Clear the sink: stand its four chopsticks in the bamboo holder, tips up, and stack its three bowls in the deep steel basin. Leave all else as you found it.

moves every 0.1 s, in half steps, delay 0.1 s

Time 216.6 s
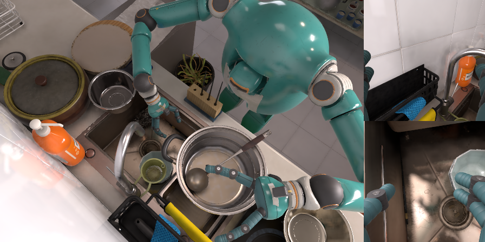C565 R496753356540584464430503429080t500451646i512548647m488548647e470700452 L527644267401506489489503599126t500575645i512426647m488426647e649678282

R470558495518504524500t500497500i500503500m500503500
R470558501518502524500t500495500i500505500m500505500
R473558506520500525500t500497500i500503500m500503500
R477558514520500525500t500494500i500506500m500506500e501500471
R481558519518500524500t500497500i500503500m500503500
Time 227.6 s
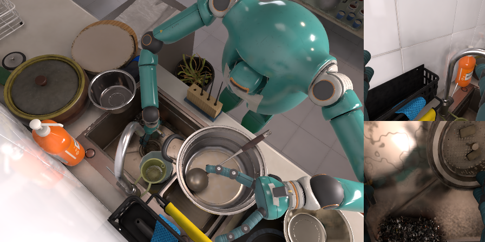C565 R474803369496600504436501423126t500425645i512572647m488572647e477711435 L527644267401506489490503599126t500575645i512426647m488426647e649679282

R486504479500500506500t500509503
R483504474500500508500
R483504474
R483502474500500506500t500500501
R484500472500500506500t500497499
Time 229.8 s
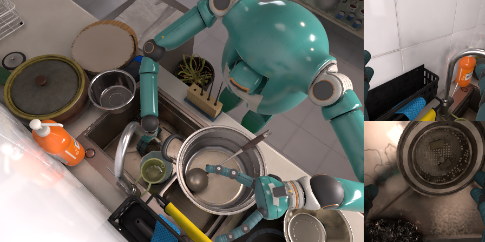C565 R475800361492600504436498423117t500433647i512568647m488568647e479712428 L527644267401506489490503599126t500575645i512426647m488426647e649678282

R565502514494500492500t500501499i500497499m500497499
R557502511494500492500t500502500i500496500m500496500
R548506513t500503500i500495500m500495500e500506515
R536510511497500497500t500508500i500495500m500495500
R523514507t500503500i500495500m500495500
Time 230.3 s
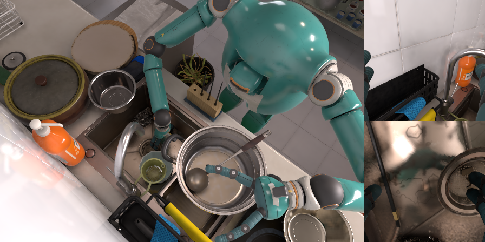C565 R490801364498600500436498423107t500437646i512561647m488561647e479714433 L527644267401506489490503599126t500575645i512426647m488426647e649679282

R510514503t500502500i500496500m500495500
Rt500501500i500497500
Rt500502500m500498500
hold
Rt500502500i500496500m500497500
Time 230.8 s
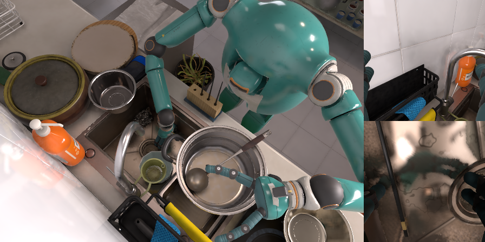C565 R492803365499600499436498423097t500442646i512556647m488556647e480715433 L527644267401506489490503599126t500575645i512426647m488426647e649679282

Rt500504500i500497500
R499500498t500502500i500499500m500499500
R495500496t500503500i500497500m500497500
R494500494500502500500i500496500m500496500
R492502491t500504500i500495500m500495500
R490502491500502500500t500504500i500495500m500495500
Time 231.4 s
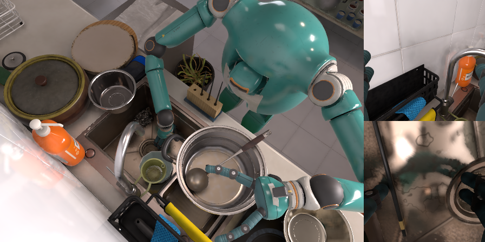C565 R491803364499600499436498423089t500446646i512551646m488551646e480716432 L527644267401506489490503599126t500575645i512426647m488426647e649679282

R488500490500504500500i500495500m500495500
R490500491t500503500i500495500m500495500
R490502491500502500500t500509497i500495498m500495498
R490502491500502500500t500501500i500498500m500498500
R490500491t500504500i500495500m500495500
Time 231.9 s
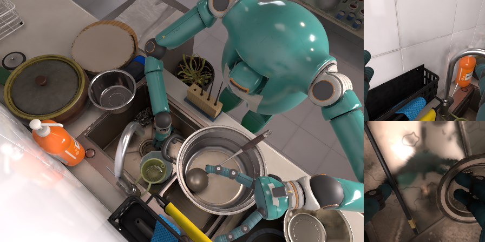C565 R488803361499600499434498425073t500454644i512544645m488543645e481715430 L527644267401506489489503599126t500575645i512426647m488426647e649679282

R492500491500502500500t500503501i500495500m500495500
R494500494t500502500i500496495m500497495
R495500496500502500500t500507493i500497493m500497493
Rt500509489i500498493m500498493
R503494503500498500500t500505493i500497493m500497493
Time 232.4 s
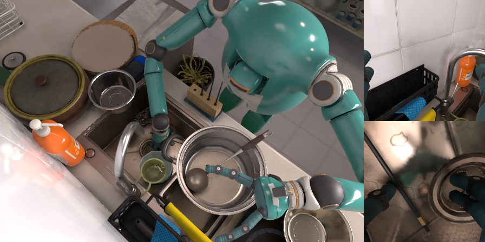C565 R487803359499600499433499426061t500460640i512538640m488538640e481715429 L527644267401506489490503599126t500575645i512426647m488426647e649679282

R508492507t500503494i500496493m500496493
R509494511502496499500t500501497i500496493m500496493
R511498512502494499500t500509493i500496495m500496495
R511500512501494498500i500496497m500495497
R512502510501494498500t500508496i500495499m500495499
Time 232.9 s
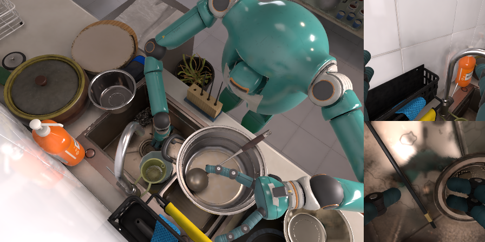C565 R489802362500600500436500424048t500467632i512532631m488532631e480715431 L527644267401506489490503599126t500575645i512426647m488426647e649679282

R510504509t500505499
R508506509502496501500t500505500i500495500m500495500
R506506508t500505500i500495500m500495500
R507506504501496498500t500504500i500495500m500495500
R505508504t500502500i500495500m500495500
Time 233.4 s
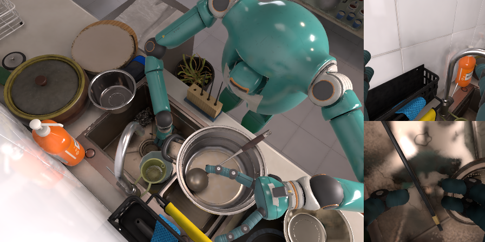C565 R491803364500600501438501421032t500476629i512525631m488525631e480716432 L527644267401506489490503599126t500575645i512426647m488426647e649679282

R503508503i500495500m500495500
R501506502t500501500i500495500m500495500
R500504500t500502500i500495500m500495500
Rt500503500
Rt500504500
